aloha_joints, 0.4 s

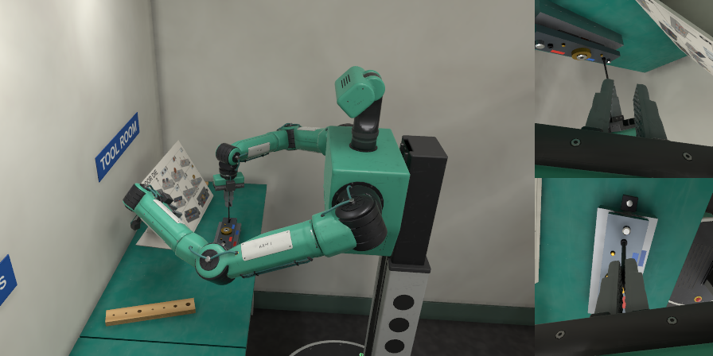R joints 55 58 -61 119 -107 97 124, 493 -289 142, 0 0 -100, -93 -36 0, 4. L joints 64 2 -52 55 -83 88 81, 654 -120 195, -36 -68 -64, 67 -67 33, 22. Torso joints 674. Base. Camera 247 1253 1071, 6 -88 -46, -100 -8 3
[1.123, 0.033, -0.916, 0.965, -1.456, 1.534, 1.409, 0.20, 0.961, 1.007, -1.061, 2.073, -1.862, 1.694, 2.162, 0.04, 0.674, 0.000, 0.000, 0.000]

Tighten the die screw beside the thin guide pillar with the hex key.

[1.123, 0.032, -0.916, 0.964, -1.457, 1.534, 1.409, 0.20, 0.956, 1.007, -1.057, 2.071, -1.865, 1.695, 2.214, 0.00, 0.674, 0.000, 0.000, 0.000]
